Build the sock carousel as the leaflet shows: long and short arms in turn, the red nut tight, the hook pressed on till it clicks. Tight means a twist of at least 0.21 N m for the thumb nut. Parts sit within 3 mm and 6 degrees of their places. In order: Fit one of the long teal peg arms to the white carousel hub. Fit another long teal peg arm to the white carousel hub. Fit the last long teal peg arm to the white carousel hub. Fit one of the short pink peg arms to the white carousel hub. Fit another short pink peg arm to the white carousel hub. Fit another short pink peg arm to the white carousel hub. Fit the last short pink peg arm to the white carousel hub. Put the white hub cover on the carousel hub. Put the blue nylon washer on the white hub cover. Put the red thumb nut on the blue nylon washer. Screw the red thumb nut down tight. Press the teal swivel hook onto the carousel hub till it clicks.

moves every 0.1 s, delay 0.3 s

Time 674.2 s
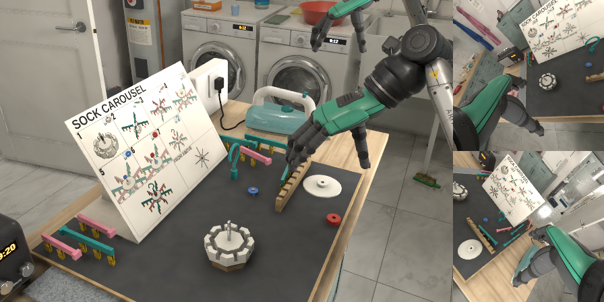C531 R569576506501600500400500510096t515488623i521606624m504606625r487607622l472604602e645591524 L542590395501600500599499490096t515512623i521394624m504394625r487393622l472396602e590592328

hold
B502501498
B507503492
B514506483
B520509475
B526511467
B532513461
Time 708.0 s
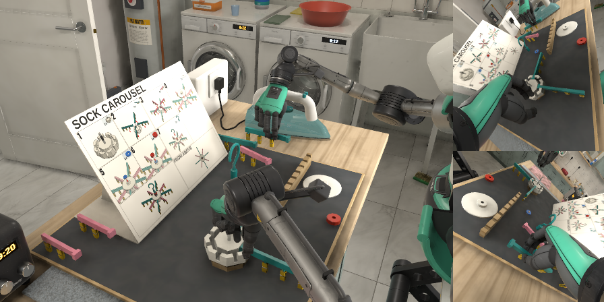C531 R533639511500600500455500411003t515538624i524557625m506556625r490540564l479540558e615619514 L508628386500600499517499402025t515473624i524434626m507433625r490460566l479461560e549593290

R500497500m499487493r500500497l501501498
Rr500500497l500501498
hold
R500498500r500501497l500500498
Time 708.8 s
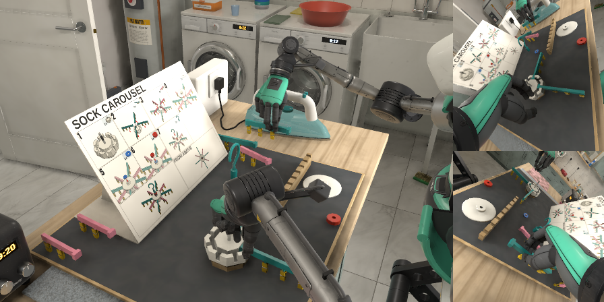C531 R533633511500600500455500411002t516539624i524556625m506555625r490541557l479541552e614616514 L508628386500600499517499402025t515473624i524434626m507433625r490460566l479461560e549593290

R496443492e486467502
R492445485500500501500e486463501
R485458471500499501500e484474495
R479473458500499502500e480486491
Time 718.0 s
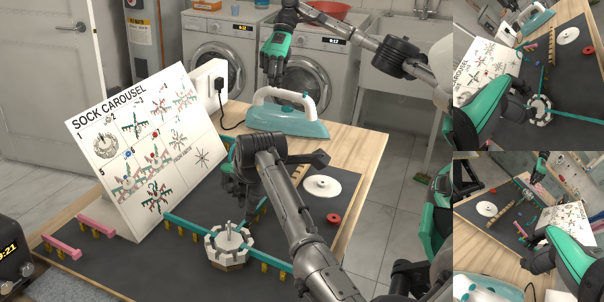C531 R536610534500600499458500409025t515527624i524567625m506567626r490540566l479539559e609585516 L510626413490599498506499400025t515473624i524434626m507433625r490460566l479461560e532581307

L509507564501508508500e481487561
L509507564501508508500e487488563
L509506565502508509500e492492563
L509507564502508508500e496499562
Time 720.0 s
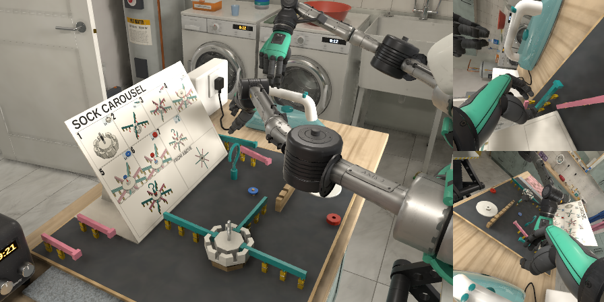C531 R536610534500600499458500409025t515527624i524567625m506567626r490540566l479539559e609585516 L505639515452586520460500408025t515473624i524434626m507433625r490460566l479461560e536593403

L503510499501500500500
L504516499
L503517499501500500500
L502516499
L501513499t500497500i500505500m499503500
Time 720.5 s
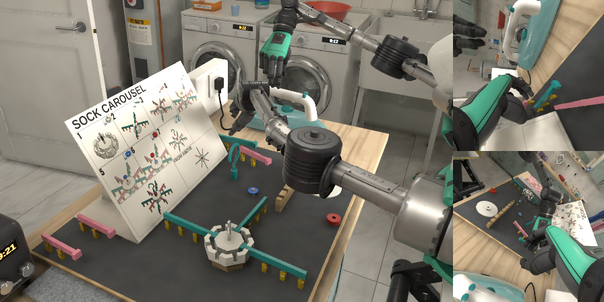C531 R536610534500600499458500409025t515527624i524567625m506567626r490540566l479539559e609585516 L506641515452585521460500408025t515473624i524434626m507433625r490460566l479461560e535595402

L501509500t500495500i500507500m499506500
L501505500t500495500i500507499
L500501500t500496500i500507499m500506500
Lt500496500i500506500m500505500
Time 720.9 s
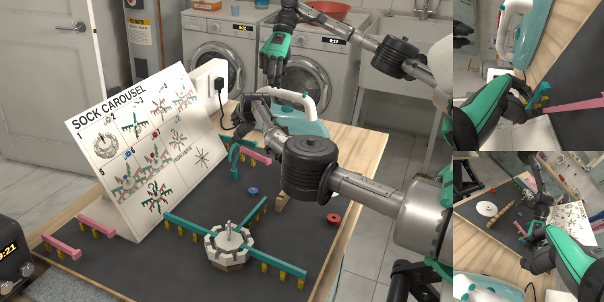C531 R536610534500600499458500409025t515527624i524567625m506567626r490540566l479539559e609585516 L507647515452585522460501408024t515473624i524435626m507434626r490460566l479461560e535597401

Lt500496500i500505500m500506500
Lt500495500i500506500m500506500
L500497500t499500500i499501500m500506500
L500494500t500494498i499503498m500502498l500500499
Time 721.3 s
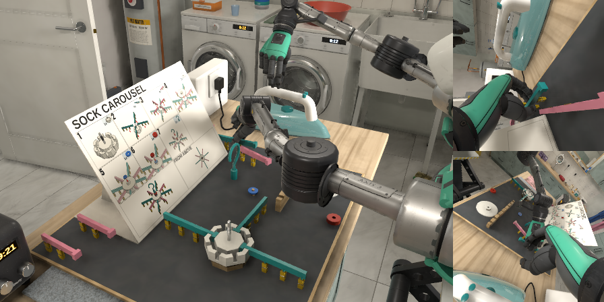C531 R536610534500600499458500409025t515527624i524567625m506567626r490540566l479539559e609585516 L507649515452585522460501408008t515466624i524444626m506442626r490460566l479461560e535598402

L500489500t502484494i498507497m500505496r500500497l501499498
L500484499t503474490i497511495m499509494l501500497
L501479499t503474489i497513495m499511494r500500497l501500497
L501476500t503476490m499512494r500500497
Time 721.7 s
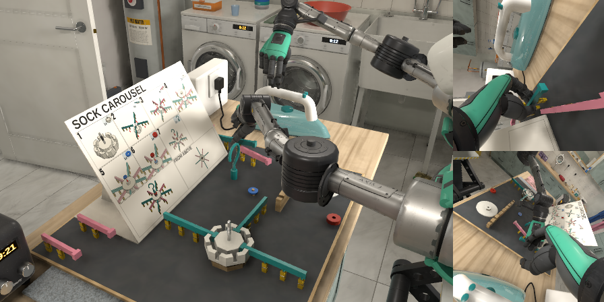C531 R536610534500600499458500409025t515527624i524567625m506567626r490540566l479539559e609585516 L507648515452585522460501408005t515466625i524446626m506446626r490460566l478461560e535598402

L501480500i497514494r500500497l501500497
L500486500r500500497
L500493500i496513494r500500497l500500498
Lr500499497l500500498
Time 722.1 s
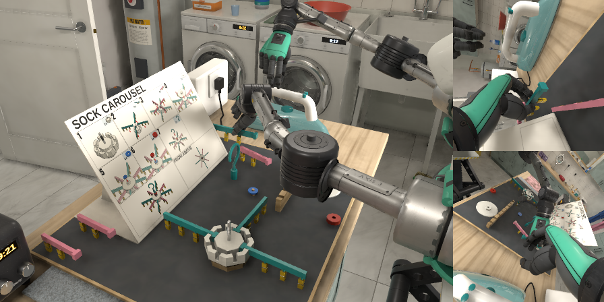C531 R536610534500600499458500409025t515527624i524567625m506567626r490540566l479539559e609585516 L507639515452585522460501408003t515463624i524447626m506446625r490460562l479461556e534593401

hold
hold
Lr499499498l500499499
hold
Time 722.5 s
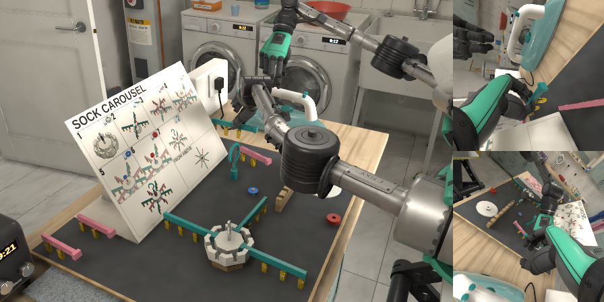C531 R536610534500600499458500409025t515527624i524567625m506567626r490540566l479539559e609585516 L507636515452585522460501408003t515463624i523446626m506446625r490460559l479461553e534593401

L501500499
Lr500498499l500499499e499496499
hold
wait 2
L500488500
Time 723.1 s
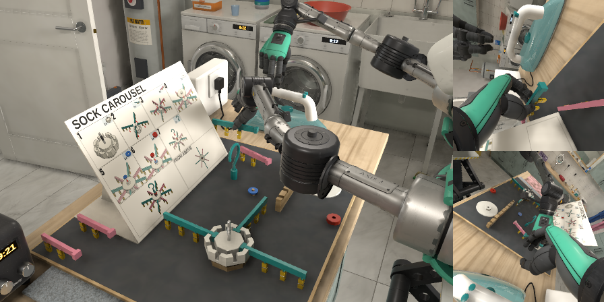C531 R536610534500600499458500409025t515527624i524567625m506567626r490540566l479539559e609585516 L507636515452585522460501408003t515463624i523446626m506446625r490458556l478459551e534592401

L502475499
L510462495
L520456490
L535464482e487471477
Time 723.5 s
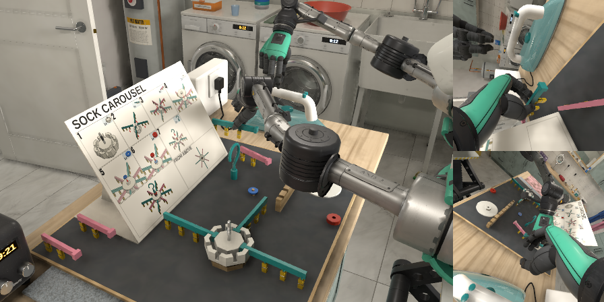C531 R536610534500600499458500409025t515527624i524567625m506567626r490540566l479539559e609585516 L507635515452585522460501408003t515463624i523446626m506446625r490457556l478459551e534591401

L546479473e484472470
L545493460e481477463
L534498450e480483457
L516500442e479490450
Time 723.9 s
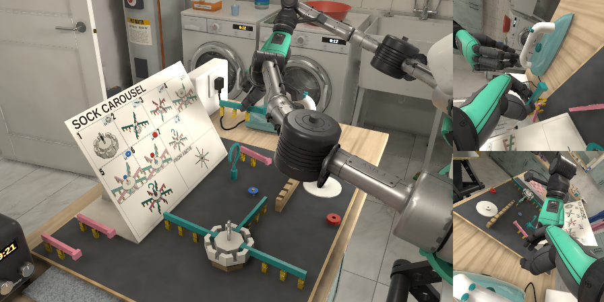C531 R536610534500600499458499409025t515527624i524567625m506567626r490540566l479539559e609585516 L517618509452585522460501408002t515463624i523446625m506446625r490457556l478459551e529579392

L500501438499499499500e481494445
L488502438499494498500e485496442
L482500440500488499500e491495445
L479501441500481499500e496495449
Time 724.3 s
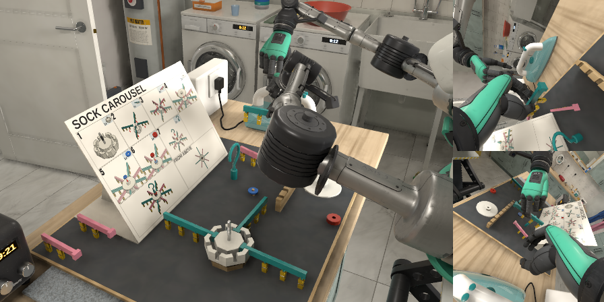C531 R536610534500600499458499409025t515527624i524567625m506567626r490540566l479539559e609585516 L529617488451585522460501408002t515463624i523446625m506446625r490457556l478459551e521573371

L477501442500475499500
R501500500 L476500443500471499500
L475500443500471500500
L475501442500471500500e506499464
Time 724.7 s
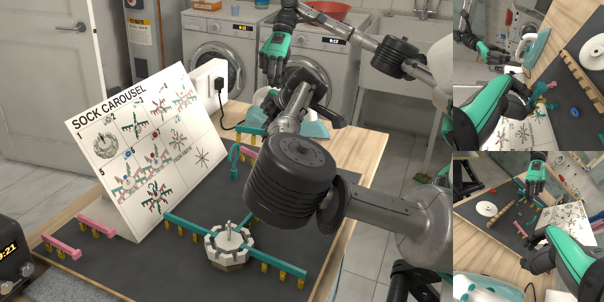C531 R536610534500600499458500409025t515527624i524567625m506567626r490540566l479539559e609585516 L521617463449585513479503402002t515463624i523446625m506446625r490457556l478459551e519572349

L475501442500471500500e508498466
L476500442500470500500
L475500442500470500500
L474501442499471501500
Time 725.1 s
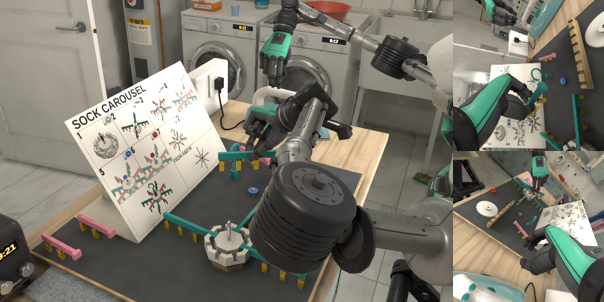C531 R536610534500600499458499409025t515527624i524567625m506567626r490540566l479539559e609585516 L512617439448585493520504402002t515463624i523446625m506446625r490457556l478459551e521572333

L474503442499471501500e510506473
L475508442499471501500e510508475
L475515444499472501500e509512478
L478529452499475501500e506515482
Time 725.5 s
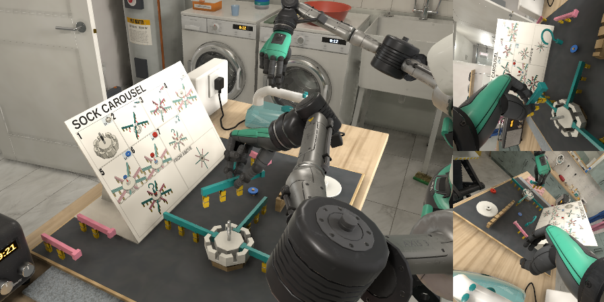C531 R536610534500600499458499409025t515527624i524567625m506567626r490540566l479539559e609585516 L502618414454585473557505418002t515463624i523446625m506446625r490457556l478459551e525575320

L483541462499480500500e503516489
L490546477499488500500
L495542490
L499531498t502476490l500499500
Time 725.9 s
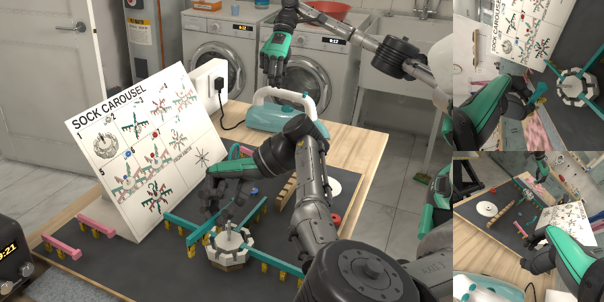C531 R536610534500600499458500409025t515527624i524567625m506567626r490540566l479539559e609585516 L493626392466584459583506445002t515463624i523446625m506446625r490457556l478459551e528581312

L500519499
L500508500
hold
hold
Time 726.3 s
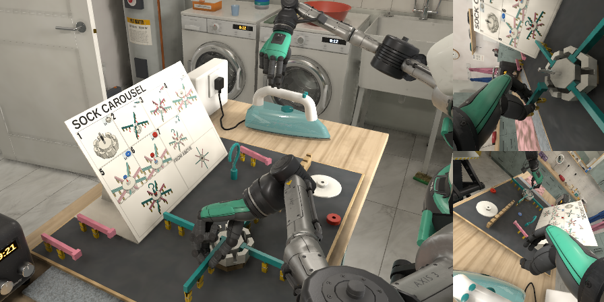C531 R536610534500600499458500409025t515527624i524567625m506567626r490540566l479539559e609585516 L491641388469584456587506451002t515463624i523446625m506446625r490457556l478459551e527585312

L501500500500499500500
hold
L500500500500500500500
hold
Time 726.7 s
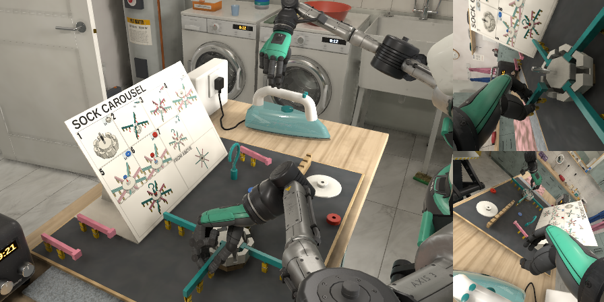C531 R536610534500600499458500409025t515527624i524567625m506567626r490540566l479539559e609585516 L491642388469584456587506451002t514463624i523447625m506446625r490457556l478458551e527585313

hold
L498500500
L496501501501501500500
L495502502
L495502502501501500500
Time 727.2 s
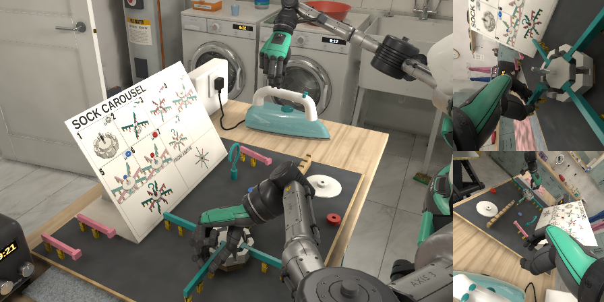C531 R536610534500600499458500409025t515527624i524567625m506567626r490540566l479539559e609585516 L491643388469584456587506451002t514463624i523447625m506446625r490457556l478458551e527585313

L497503501
L499504500
L500507500
L500508500
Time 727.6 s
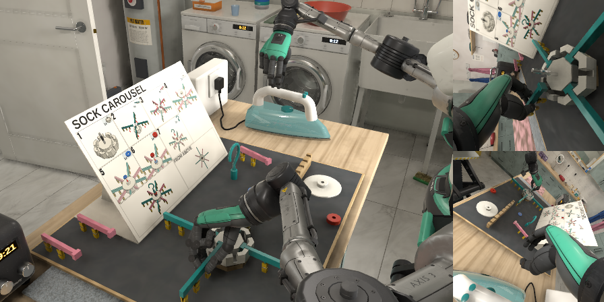C531 R536610534500600499458500409025t515527624i524567625m506567626r490540566l479539559e609585516 L489643389469585457586506450002t514463624i523447625m506446625r490457556l478458551e527586313

L501508500
L500507500
L500505500
L500503499
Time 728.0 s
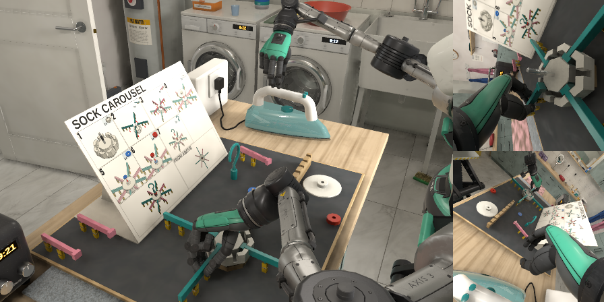C531 R536610534500600499458500409025t515527624i524567625m506567626r490540566l479539559e609585516 L489646389469585457586507450002t514463624i523447625m506446625r490457556l478458551e527587313

L500501499
hold
L499499500500499500500
Le499496503
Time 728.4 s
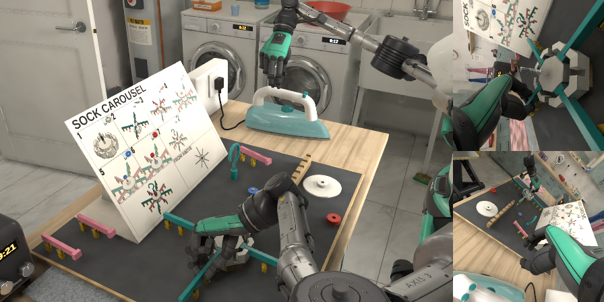C531 R536610534500600499458500409025t515527624i524567625m506567626r490540566l479539559e609585516 L489648389469585457586507450002t514463624i523447625m506446625r490457556l478458551e527588313

hold
hold
hold
hold
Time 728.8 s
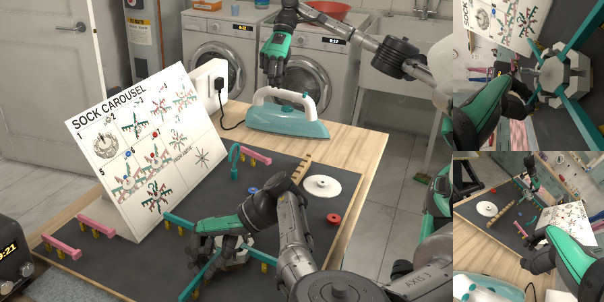C531 R536610534500600499458500409025t515527624i524567625m506567626r490540566l479539559e609585516 L489648389469585457587506451003t514463624i523447625m506446625r490457556l478458551e526587314

hold
Rt500503500i500498500m500497500 L500500500499499501500t502482493i498509496m500509495
Ri500499500m500498499 L500500500497499502500t501494498i500503499m500503499
Rt500511497i499496499m500494498r500500498l500500499 Lt500501500i500499500m500499500
R499499500t499500500i499500500m500499500r500500501l500500501 L500499500t500501500i500499500
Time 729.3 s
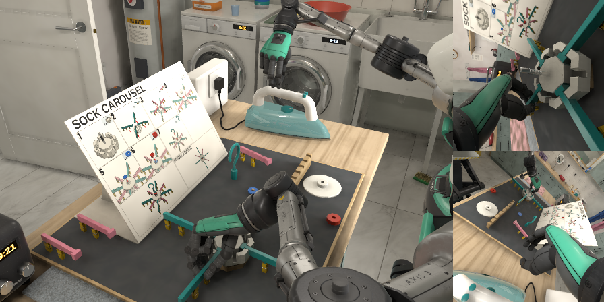C531 R536610534500600499458500409025t515527624i524567625m506567626r490540566l479539559e609585516 L489648389469585457587507451003t514463624i523447625m506446625r490457556l478458551e526586314

R494496500501500502500t500506498i499497499m500497499r500500499l500500499 L500497500t500501500i499498500m500498500
R487495500503499506500t500496502i501500501m500502501r500500501l500500501 L500494500t500502500i500498500m500498500
R472504499506499513500t500501500i501500500m500499500 L500490499t500505500i500493500m499493500r500501501l500501501
R458516500509499518500t501506498i500497499m500497499r500501498l500501498 L501487499t500508500i500489500m500490500r500501502
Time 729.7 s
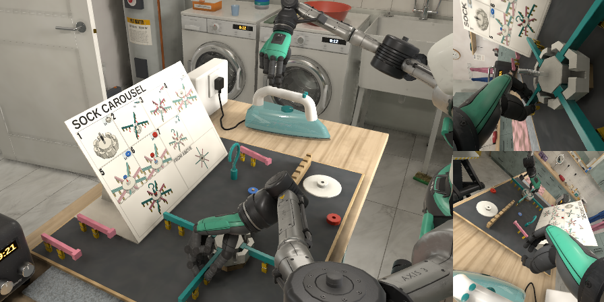C531 R536610534500600499458500409016t515533623i523565625m506563625r490540566l479539559e608585515 L489648389468583454587507451007t515466624i523445626m506444626r490457556l478458551e525586316

R450526500511500522500t500497500i500499500m500501500r500500501l501500500 L500485501502501499500t500505500i500491500r500502506l501502505
R448529501511500524500r500500501e500519502 L499484503504501497500r500501504l501501503
R448531501511499525500m500503501l500500501e499521500 L499481504511500492500r500501506l501501505
R448531501511499525500e495523497 L498478505517500487500r500501505l501501504
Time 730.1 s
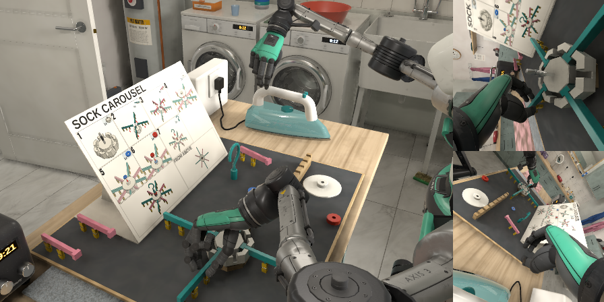C531 R521613534480598508460500409010t516536623i524562624m506561624r490540565l478540558e606588515 L489644389468583455587507451021t514472624i523436625m506435626r490458557l478459552e526585314

R449531500511499524500 L497477506521501484500r500501503l500501504
R452532500511499523500 L497479506522501484500i501500500r500500502l500500502
R458530500509500520500 L498481506519501486500
R466526500507500516500 L498484505515501489500
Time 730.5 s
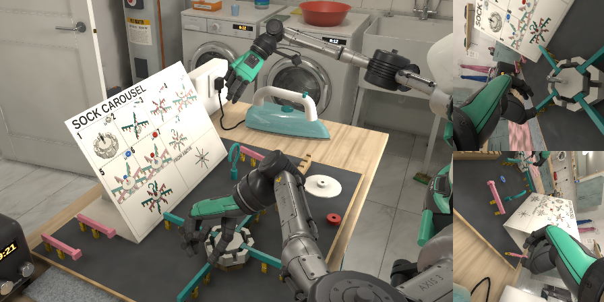C531 R501624534453586520460499408019t515530624i524563625m506564625r490540566l479539559e604595514 L489637391477592467587505452025t514473624i523433626m506433626r490460564l479461557e530585309

R478520501505500511500 L499488504511501493500
R489515500503500506500 L499493503507500495500
R496508500 L500496501504500497500
R499503500501500501500
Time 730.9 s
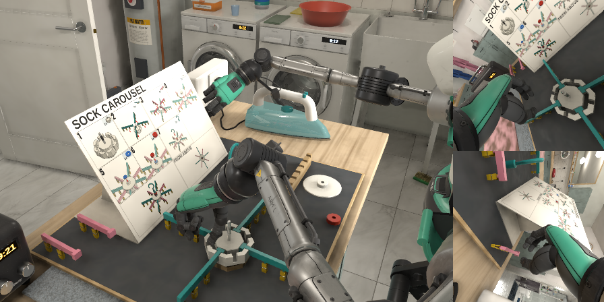C531 R483635534431567529461499408019t515530624i524563625m506564625r490540566l478539559e598604509 L488630394496600493587500451025t514473624i524433626m506433626r490460566l479461559e535586303

hold
hold
R500504500
R500509500
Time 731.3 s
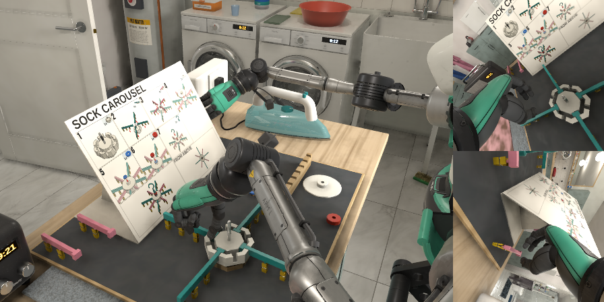C531 R480639535428562530461500408019t515530624i524563625m506564625r490540566l478539559e596607507 L488628395501600500587500451025t514473624i524433626m506433626r490460566l479461560e536586302

R500513500
R500515501 L500500500
R500515500
R500512500t500502500i500498500m500498500
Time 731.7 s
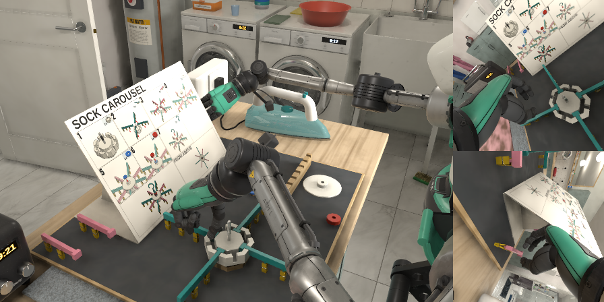C531 R480641535428562530461500408019t515530624i524563625m506564625r490540566l478539559e595608506 L488628395501600500587500451025t514473624i524433626m506433626r490460566l479461560e536586301

R500507500t500504500i500496500m500495500
Ri500496500
R501501500t500504500i500496500m500495500
Rt500503500i500496500m500495500
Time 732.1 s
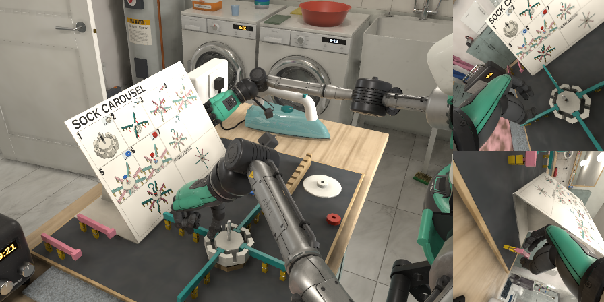C531 R479647535428562530461500408017t515530624i524562625m506563625r490540566l478539559e594610505 L488628395501600500587500451025t514473624i524433626m506433626r490460566l479461560e536586302

Rt500503500i500496500m500495500
Rt500504500i500495500m500495500
R500497500t500499500i500495500m500499500
R500494500t501507498i499497499m500497498r500500499
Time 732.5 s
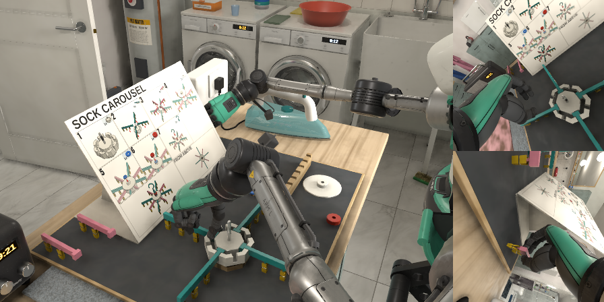C531 R480648535428562531461500408007t515535624i524557625m506556625r490540566l478539559e595610505 L488628395501600500587500451025t514473624i524433626m506433626r490460566l479461560e536586302

R500489500t502517494i498495497m499493496r500500497l501500497
R500484499t503524490i498492495m499490494
R500478500i498491496r500500497
R500476500t502521492i497489496m499489495r500500497l501500498
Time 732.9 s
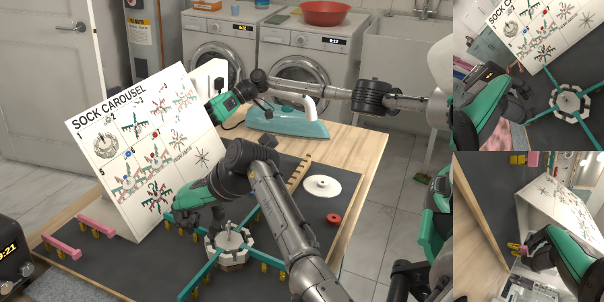C531 R480646535428562531461500408005t515535624i524554626m507555625r490540566l478539559e595609505 L488628395501600500587500451025t514473624i524433626m506433626r490460566l479461560e536586302

R500480500i497489496l500500498
R500486500t502520492r500500497l500500498e502492503
R500493500l500500498e501494502
Rr500501497l500501498
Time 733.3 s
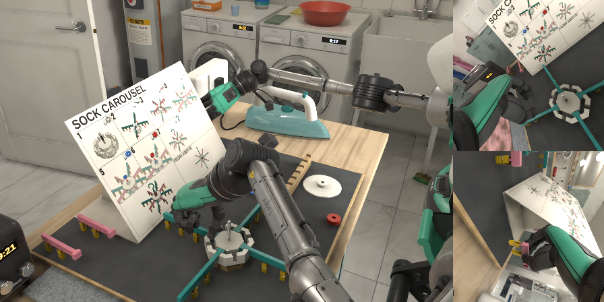C531 R479638535428562531461500408003t516537624i523556625m506555625r490540562l479540556e596606507 L488628395501600500587500451025t514473624i524433626m506433626r490460566l479461560e536586302

hold
hold
R504491498500499500500t501520492r500501498l500501498
R510482495500498501500
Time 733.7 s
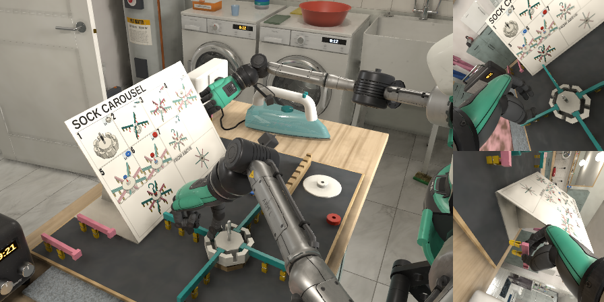C531 R479635535428562531461500408003t516537624i523555625m506554625r490540559l479540553e596605507 L488628395501600500587500451025t514473624i524433626m506433626r490460566l479461560e536586302

R526480488500496501500
R542486480499493500500m500489494r499502499
R553491476499491500500e560504525
R556495473500490500500e560501520
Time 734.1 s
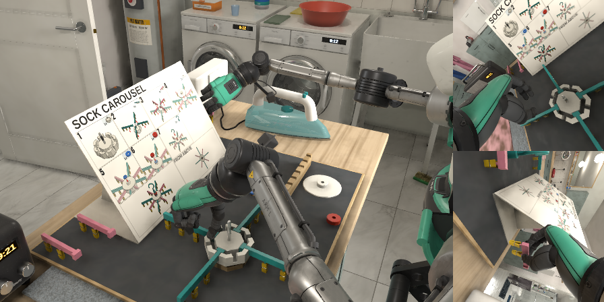C531 R482631533427561529463500407003t515537624i523555625m506554625r490541556l478541551e603605512 L488628395501600500587499451025t514473624i524433626m506433626r490460566l479461560e536586302

R556499471500490500500e558500514
R555500469499490500500e555500508
R551500465499490499500e549495504
R546500460500489499500e544493501
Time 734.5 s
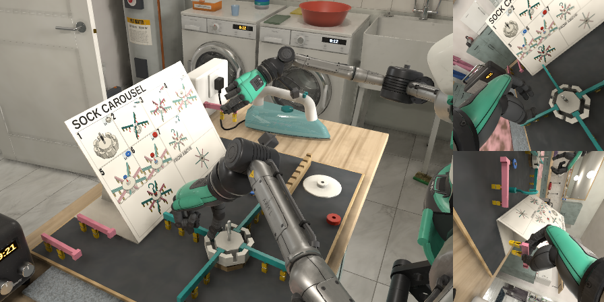C531 R504628523424561521474500403003t515537624i523555625m507554625r490543556l478541551e628606521 L488628395501600500587499451025t514473624i524433626m506433626r490460566l479461560e536586302

R538500453500489500500e534491500
R530500447499490500500e525493499
R520500442499490500500
R511500440500490500500
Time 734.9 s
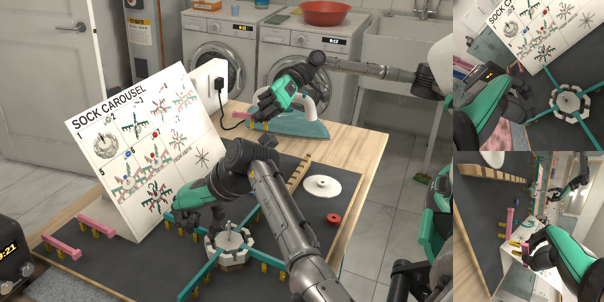C531 R525628507422561510488501401003t515537624i523555625m507554625r490543556l478541551e647603522 L488628395501600500587500451025t514473624i524433626m506433626r490460566l479461560e536586302

R503500438500490500500
R497500438499490499500
R494500438499490500500
R493499438500490500500e465509499
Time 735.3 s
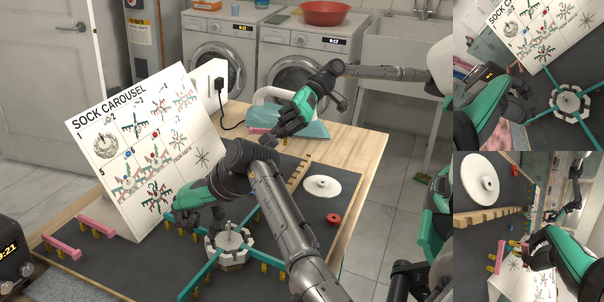C531 R533628483421561500501501400003t515537624i523555625m507554625r490543556l478541551e648603522 L488628395501600500587500451025t514473624i524433626m506433626r490460566l479461560e536587302

R494499437500490500500e461506497
R494499438500490500500e459506495
R494502438500491501500e456507491
R493504439500491501500e455508488
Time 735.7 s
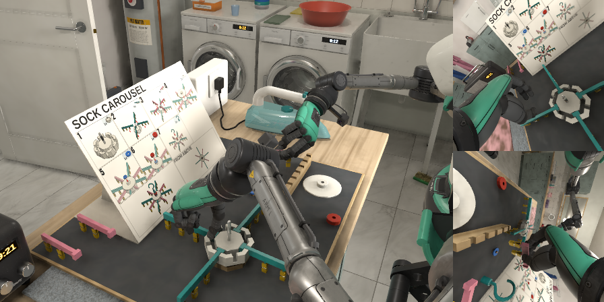C531 R530628457422561488515501401003t515537624i523555625m507554625r490543556l478541551e634607522 L488628395501600500587500451025t514473624i524433626m506433626r490460566l479461560e536586302

R493508440500491500500e455509485
R494514444500491500500e459510482
R496523459500493500500e472513484
R498528475e486514489
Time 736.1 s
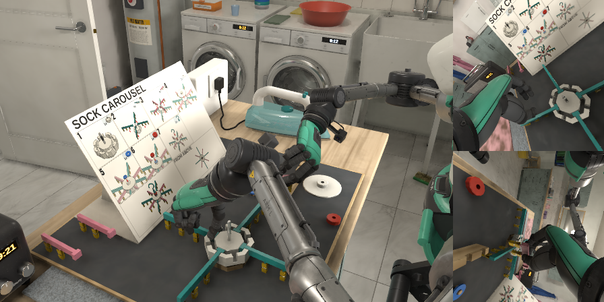C531 R528629431424561478528501404003t515537624i523555625m508554625r490543556l478541551e615610517 L488628395501600500587500451025t514473624i524433626m506433626r490460566l479461560e536586302

R499525490e496512495
R500516498499499501500
R500508501
hold
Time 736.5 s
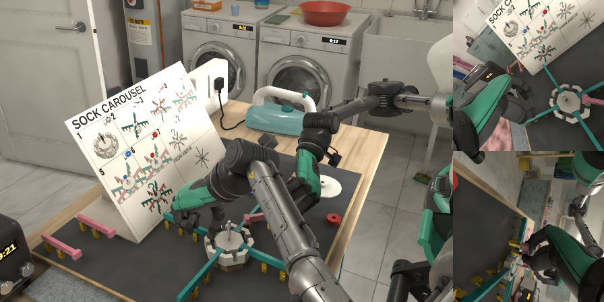C531 R527639415426562473536501407003t515537624i523555625m508554625r490543556l478541551e607615512 L488628395501600500587499451025t514473624i524433626m506433626r490460566l479461560e536586302

hold
hold
R499502499501501498500
R499504498501502497500i498490496m498488493
